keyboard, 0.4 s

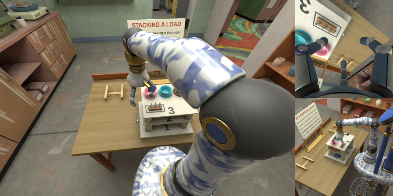R -37 400 366, 0 100 1, -99 1 -10, 89, tips 0 -53 146, 46 26 146, -45 26 146. Base. Head -6 49. Camera 738, 0 75 66, 100 0 0

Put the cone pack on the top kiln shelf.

> a67 r3 s4
